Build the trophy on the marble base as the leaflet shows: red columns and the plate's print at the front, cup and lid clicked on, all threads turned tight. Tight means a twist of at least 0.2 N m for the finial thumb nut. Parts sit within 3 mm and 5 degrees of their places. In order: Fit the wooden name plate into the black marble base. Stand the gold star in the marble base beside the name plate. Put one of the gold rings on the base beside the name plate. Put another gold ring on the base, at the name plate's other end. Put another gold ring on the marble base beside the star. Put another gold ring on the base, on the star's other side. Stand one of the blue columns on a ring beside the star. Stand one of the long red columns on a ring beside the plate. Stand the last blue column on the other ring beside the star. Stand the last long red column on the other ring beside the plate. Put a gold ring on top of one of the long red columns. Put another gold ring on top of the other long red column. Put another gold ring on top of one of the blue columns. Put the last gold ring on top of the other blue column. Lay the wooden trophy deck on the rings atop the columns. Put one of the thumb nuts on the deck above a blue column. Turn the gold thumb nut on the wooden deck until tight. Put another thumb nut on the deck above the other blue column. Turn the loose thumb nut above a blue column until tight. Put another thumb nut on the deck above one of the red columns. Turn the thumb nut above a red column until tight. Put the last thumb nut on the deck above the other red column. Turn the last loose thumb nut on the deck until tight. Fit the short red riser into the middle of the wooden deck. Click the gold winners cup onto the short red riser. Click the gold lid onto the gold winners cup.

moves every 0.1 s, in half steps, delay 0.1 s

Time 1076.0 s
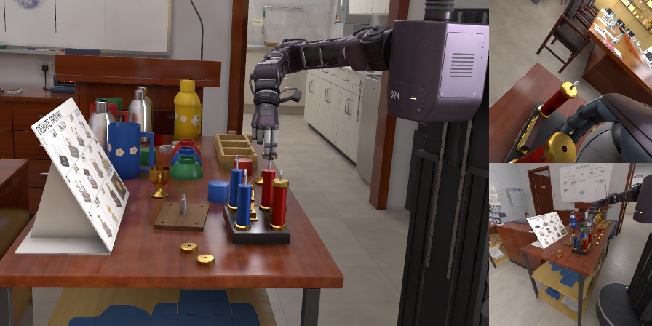C513 R516575601500600500498500400030t513517604i520560605m505560606r491536547l482536543e532522687

R502514500
R502514498
hold
hold
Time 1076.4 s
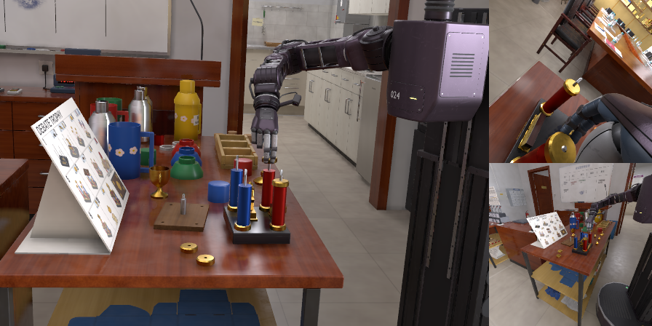C513 R516577601500600500498500400030t513517604i520560605m505559606r491536547l482536543e532523687

hold
R502510498
R502520498
R500524498
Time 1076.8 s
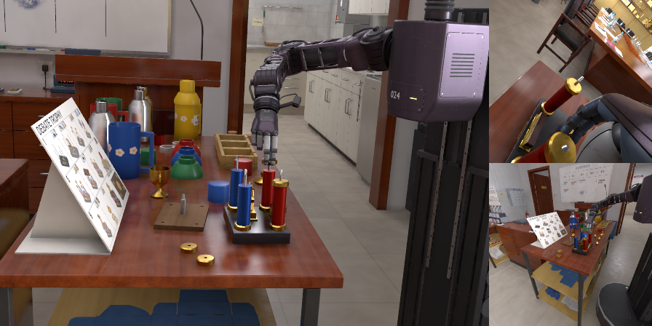C513 R517579601500600500498500400030t513517604i520560605m505560606r491536547l482536543e532523687

R500520498t501507499i499496499m500497499
R502514500t500502500i500499500m500499500
Rt500499500i500501500m500501500
Rt500497500i500503500m500504500
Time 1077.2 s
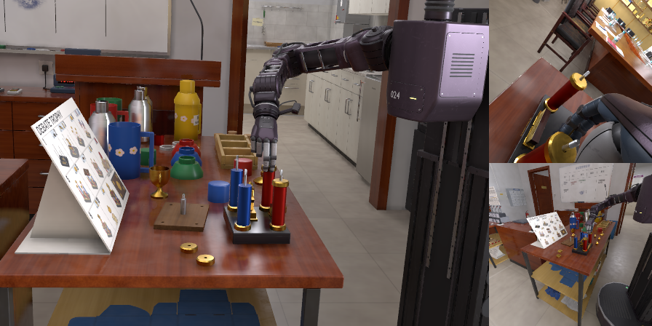C513 R516583601500600500498500400031t514516605i520560605m505559606r491536547l482536543e532525686

Rt500495500i500505500m500506500
Rt500491500i500510500m500510500r500500503l500499503
Rt499495500i500508500r500499503l501498504
Ri499504500r500498506l501497504
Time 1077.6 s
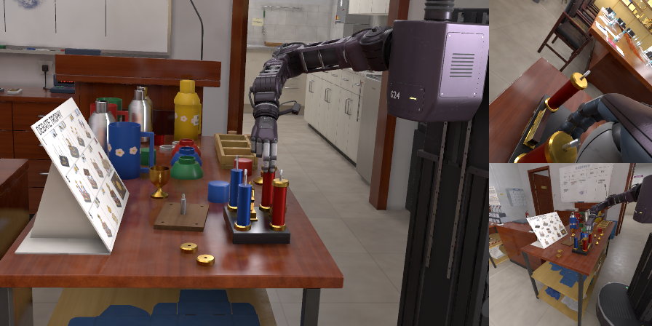C513 R517583601500600500498500400047t513509605i521568606m505568606r491536549l482535544e532525687

Rl500499503
Rm500500499r500500503l500500503
Rr500500502
Rr500500502
Rl500500501
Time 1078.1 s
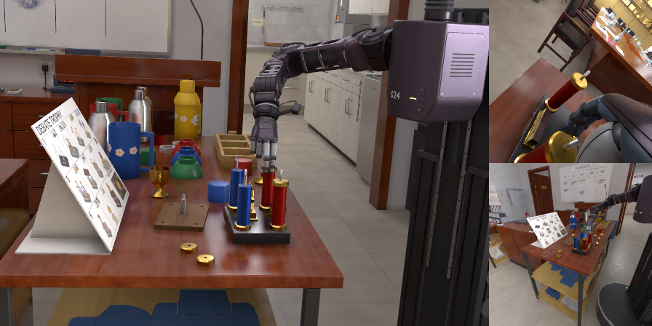C513 R517583601500600500498500400049t513508605i520570606m505570605r492534555l482533549e532525687

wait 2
R500454498500502500500
R499412494500506500500
R488408480500516500500
R474432462500524500500
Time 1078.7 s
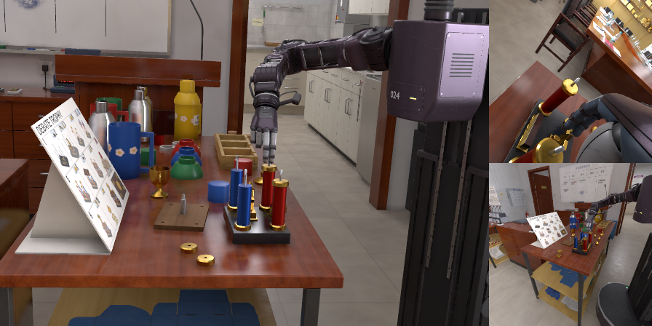C513 R516574601500600500496500400049t513508605i520570606m505570605r492534555l482533550e532522687

R456476442500526500500e458508453
R445516427500524500500e450522432
R439538420500522500500e450530424
R439544418500522500500
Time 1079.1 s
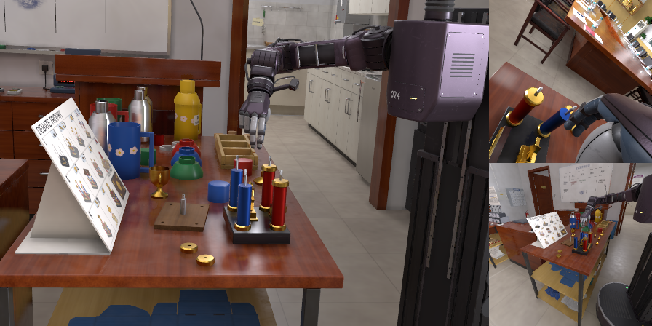C513 R510566592500600500481500402049t513508605i520570606m505570605r492534555l482533550e524523678

R439546420500522502500
R442546422500522502500
R439548420498522502500
R439548420498522502500
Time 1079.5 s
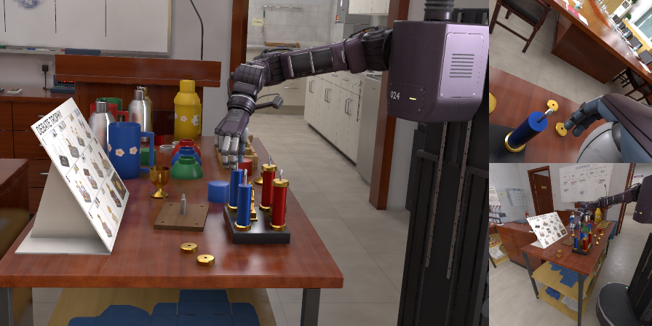C513 R495576573501600501464501407049t513508605i520570606m505570605r492534555l482533550e516530660

R442546422500522502500
R442548422500522502500
R444554425498522502500
R450564432498524502500
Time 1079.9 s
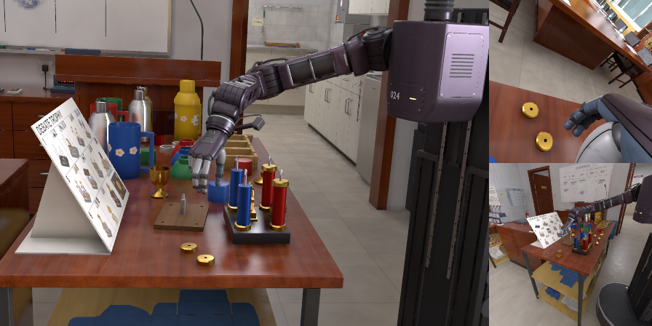C513 R484585559501600501451501413049t513508605i520570606m505570605r492534555l482533550e513537640

R464580454500524502500
R481590475501522504500e521536443
R494562491
R502524500500504502500
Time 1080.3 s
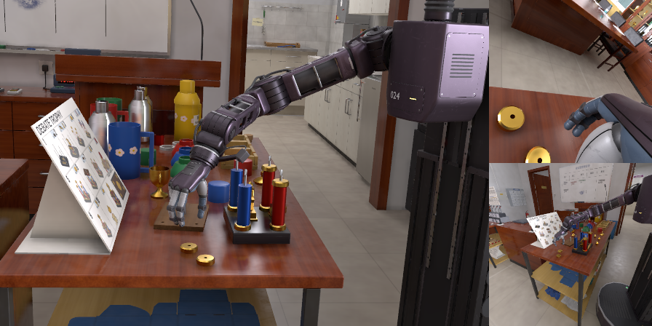C513 R474602546501600500435501424049t513508605i520570606m505570605r492534555l482533550e516544623

R502504502
hold
hold
R502526500
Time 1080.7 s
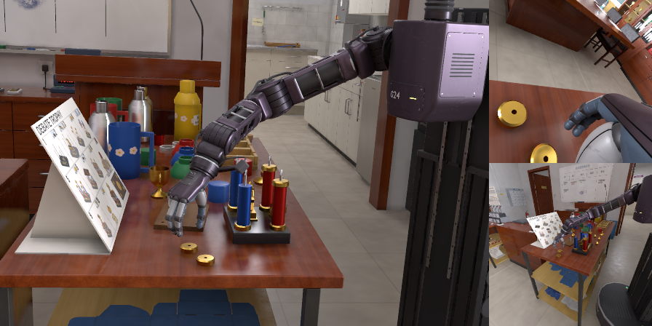C513 R474605546501600500434501425049t513508605i520570606m505570605r492534555l482533550e517545622

R502550500500500502500
R504552499
R504538499
R504522499
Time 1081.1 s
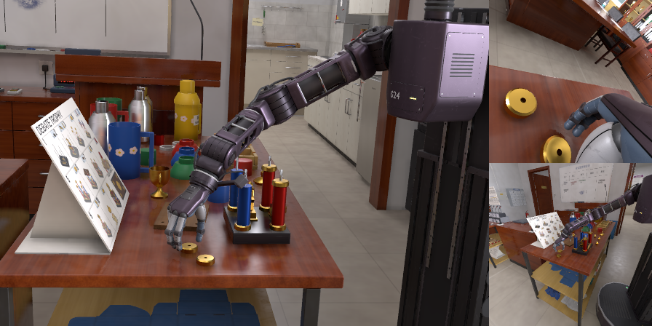C513 R474614546500600501434501425049t513508605i520570606m505570605r492534555l482533550e520548620

hold
Ri500501500
Rt500505500i500496500m500495501
hold
Rt500505500m500495500
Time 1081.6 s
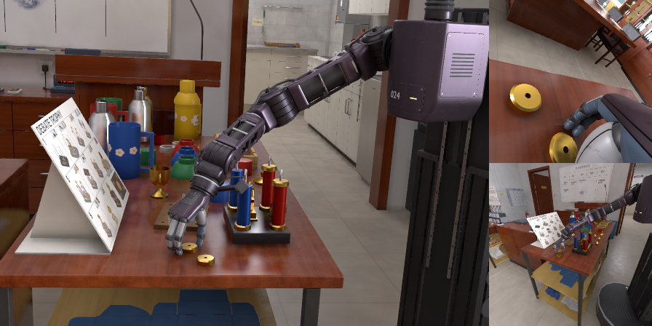C513 R474615546500600500434500425048t513509605i520570606m505569605r492534555l482533550e520549618

R502500500t500504500i500495500m500494500
Rt500504500i500495500
Rt500504500i500494500m500495500
Rt500504500i500494500m500495500
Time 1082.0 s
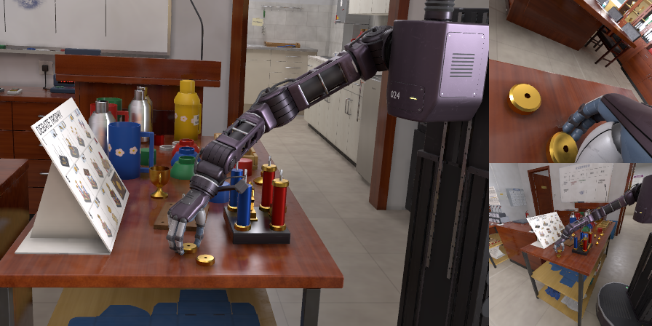C513 R474615546500600500434500425037t513514605i520565606m505564605r492534555l482533550e520549618

Rt500499500i500494500m500494500
Rt500503499i500498499m500499499
Rt501509499i500497499m500498499r500500499l501500499
Rt501515497i499496499m500497498r500500497l501500498
